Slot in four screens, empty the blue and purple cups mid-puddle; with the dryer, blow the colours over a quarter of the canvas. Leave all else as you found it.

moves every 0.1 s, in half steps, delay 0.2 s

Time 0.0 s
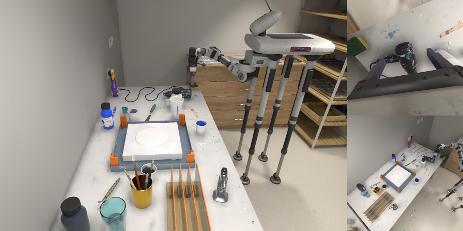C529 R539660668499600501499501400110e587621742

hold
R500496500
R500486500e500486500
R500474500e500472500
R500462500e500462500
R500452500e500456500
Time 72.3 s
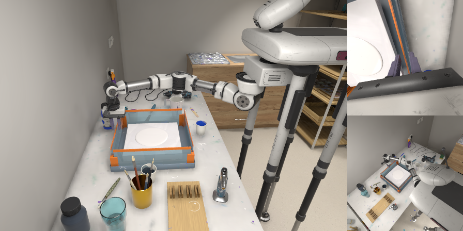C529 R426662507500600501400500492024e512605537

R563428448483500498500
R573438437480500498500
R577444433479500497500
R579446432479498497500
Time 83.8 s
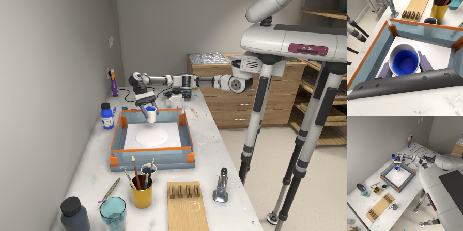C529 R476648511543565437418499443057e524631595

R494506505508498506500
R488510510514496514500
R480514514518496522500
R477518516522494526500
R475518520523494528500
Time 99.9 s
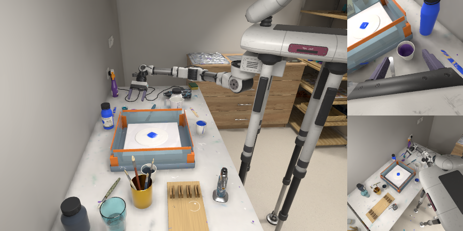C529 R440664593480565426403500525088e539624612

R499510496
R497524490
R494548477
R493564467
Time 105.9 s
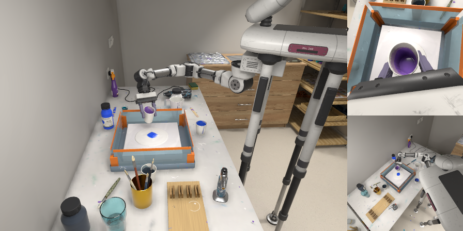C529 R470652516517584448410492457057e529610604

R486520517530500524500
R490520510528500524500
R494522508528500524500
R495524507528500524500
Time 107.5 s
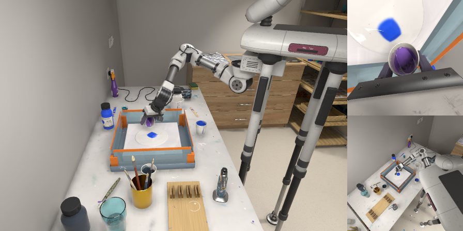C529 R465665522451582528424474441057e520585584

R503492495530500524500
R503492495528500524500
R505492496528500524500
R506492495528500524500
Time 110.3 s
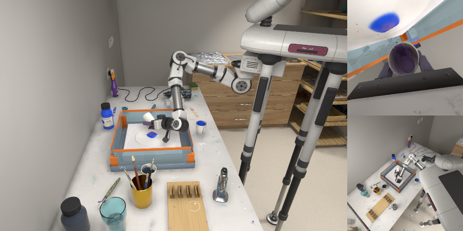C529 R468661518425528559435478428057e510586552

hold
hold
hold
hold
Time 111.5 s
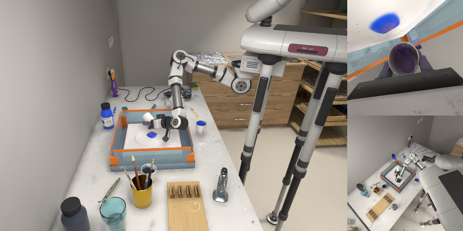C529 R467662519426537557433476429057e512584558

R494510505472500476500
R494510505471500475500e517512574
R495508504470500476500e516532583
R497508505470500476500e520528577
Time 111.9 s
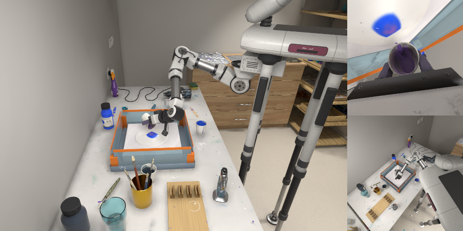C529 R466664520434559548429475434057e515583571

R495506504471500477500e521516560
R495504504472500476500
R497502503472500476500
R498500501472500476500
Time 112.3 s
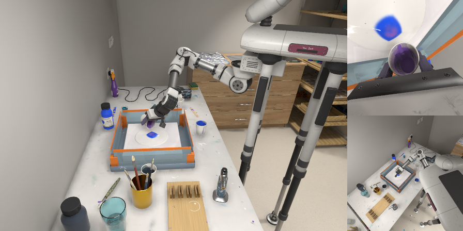C529 R465665521447578532425474440057e519588585

R500498500471500477500
R500494500470500476500
R500492500471500475500
R500490500472500476500
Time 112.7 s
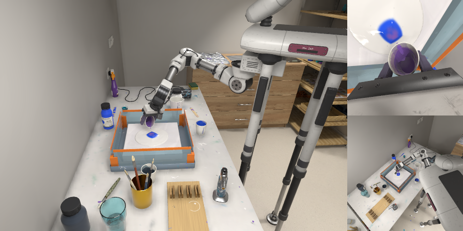C529 R465665522462592514420475445057e524592595

R502488499471500477500
R503484497471500477500
R502480496472500476500
R503476495471500475500
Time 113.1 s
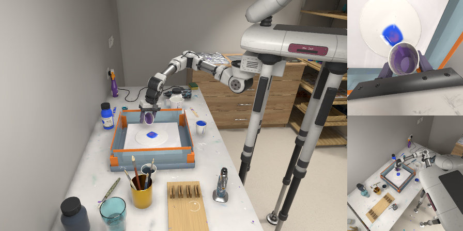C529 R465663522479598493416479450057e528599601

R505476496471500475500
R505476496472500476500
R508478491472500476500
R512478483471500477500
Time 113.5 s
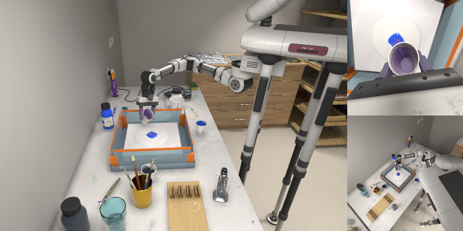C529 R466658521498596472413484454057e529606604

R516480479472500476500
R519482476472500476500
R521482475471500475500
R521482478471500475500
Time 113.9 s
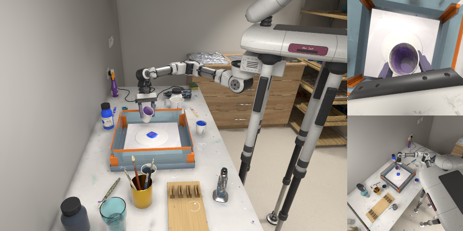C529 R469653517514587452410491457057e529614604

R517482483471502477500
R508482494472504479500
R483488532480514485500
R456494570491524492500
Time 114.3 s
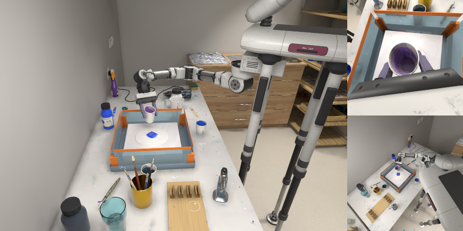C529 R473649513527571435409497459057e529623604

R445498590497530497500
R441500592500530500500
R441500592500528500500
R440500594500528500500
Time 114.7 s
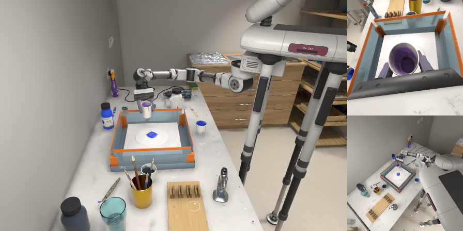C529 R464648528518565426403500476057e535624609

R441500595501530502500
R441502595501530502500
R441506592500530500500
R441512592500528500500
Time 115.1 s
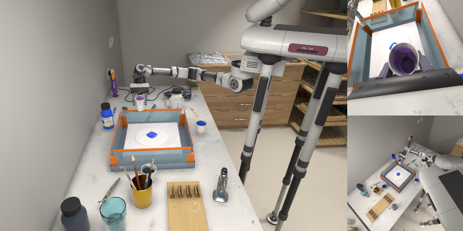C529 R452648548502565424400500497057e538623612

R445528590500528500500
R448546582502526499500
R462572560503520500500
R475592536501512502500
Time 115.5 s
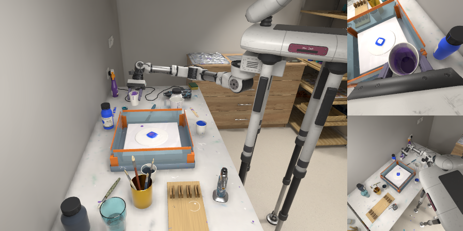C529 R440652568486564424402500518057e537624611

R488602517
R497600505
R499586498
R500568497
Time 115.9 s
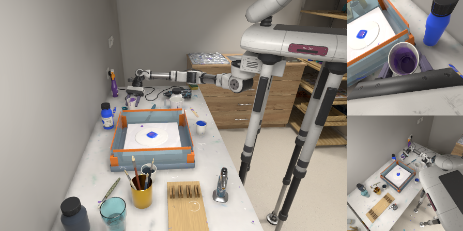C529 R435672576481564426403500525057e536633608

R502546499
R501530502
R498520501
R499516498
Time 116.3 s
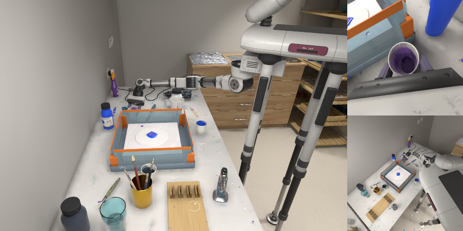C529 R435685575481564426403500525057e535638605

R500510500
hold
R500502500
hold
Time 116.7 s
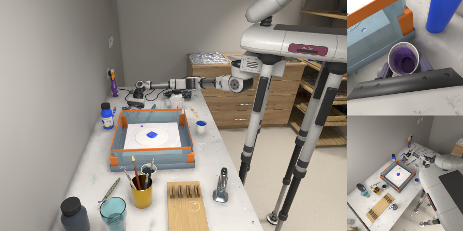C529 R435688575480564426403500525057e535639605

R500502500500502500529
hold
hold
hold
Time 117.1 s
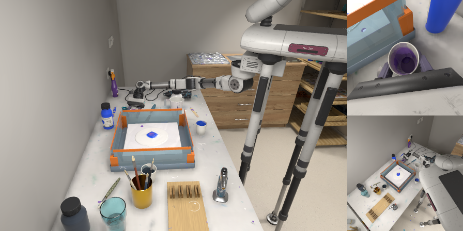C529 R435688575480564426404500526057e536639605

hold
hold
hold
hold
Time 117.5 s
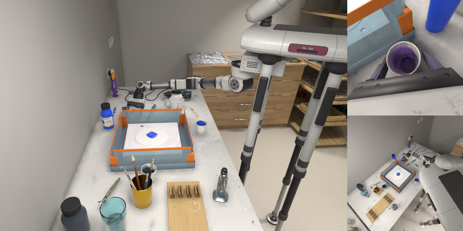C529 R435688575480564426404500526086e536639605

R502490509
R505476519
R509454536
R514436551
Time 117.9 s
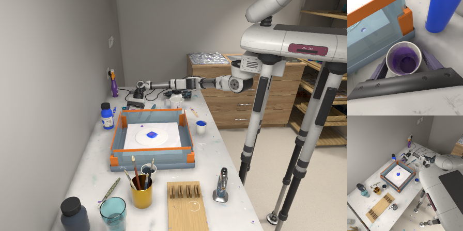C529 R435686577480564426403500526086e536638606

R516422560
R519418564502502499500
R527436576507508496500
R537460589513518494500
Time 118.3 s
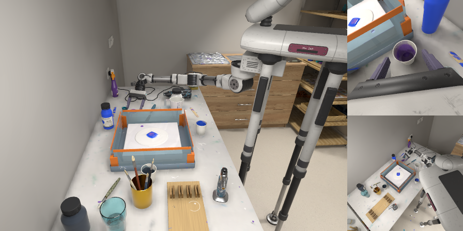C529 R438672588479565426404500527086e539630612

R545486598516524492500e568474550
R548500603516528492500e569474549
R551506603519530492500e571478545
R556506602520530489500
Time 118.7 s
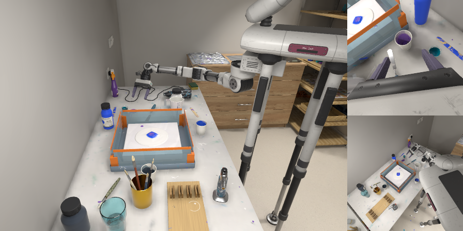C529 R447665607473573437408501540086e552624622

R559504599518530488500
R562506597517530489500
R565506597517528489500
R568506595517528486500
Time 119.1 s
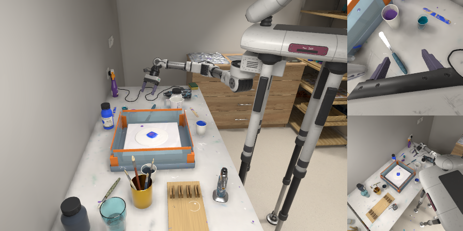C529 R459666629467583455420501560086e567619629

R571504592516530484500
R574504589514530483500
R575504588512530483500
R579504586512528483500
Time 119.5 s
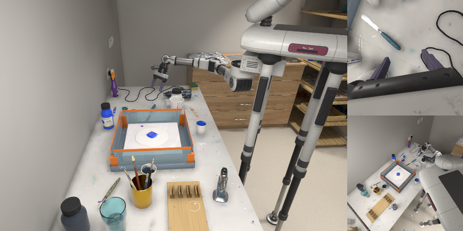C529 R475667650467590473435500576086e579614633

R582504583512528483500
R585504581512530480500
R586502579509530480500
R588504575509530480500
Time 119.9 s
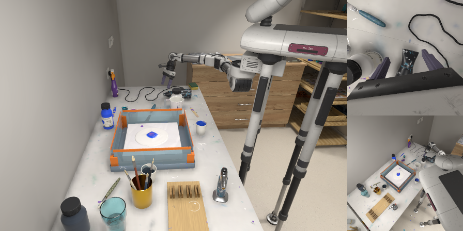C529 R492668668475596487454500589086e588609634

R591504573506530479500
R591502570506528479500
R589502564505526481500
R579502554503524482500
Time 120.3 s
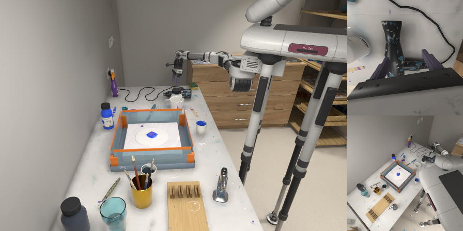C529 R512668684488599496475501597086e593605634

R557502538504518486500
R535500523504512492500
R517500512
hold
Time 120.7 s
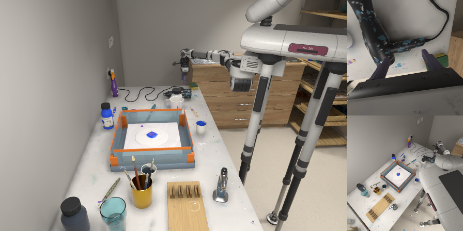C529 R527669694500600500491500600086e595603634

hold
hold
hold
hold
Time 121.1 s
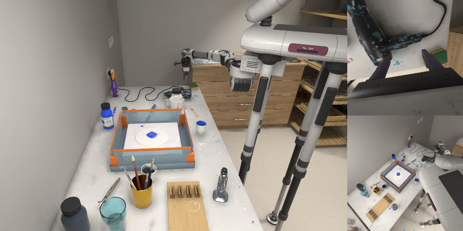C529 R528669695500600500492500600086e595603634

hold
R503510500499500498460
R506520501499500498460
R507526499500500500460
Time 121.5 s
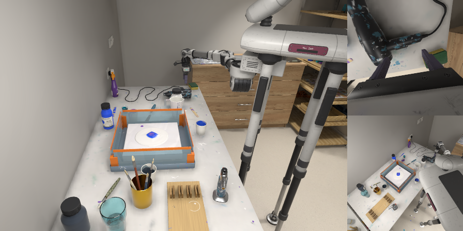C529 R528669695500600500492500600086e594604634

R510528500500500500460
R514536501500500500460
R517544502500500500469
R516550500
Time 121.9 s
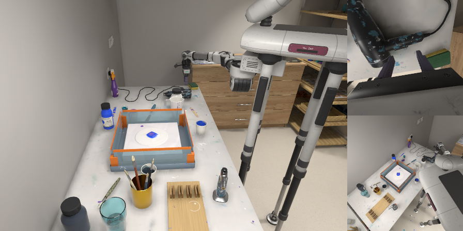C529 R530675695501600500492500600046e596607634

R513550500
R506546501
R500542500
R493534498
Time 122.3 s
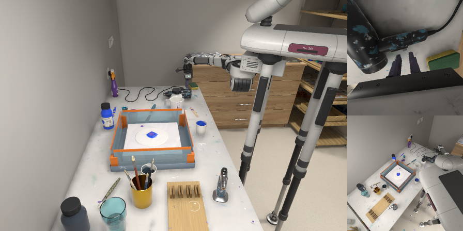C529 R533685695501600500492500600021e598612634

R490522498
R492512499
hold
hold
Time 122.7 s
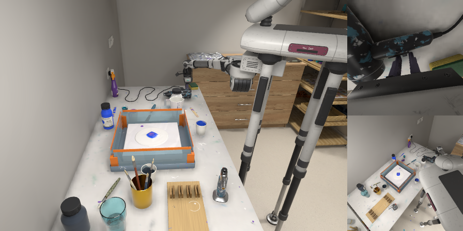C529 R532692695501600500492500600021e596615634

R500500500500500500480
hold
hold
hold
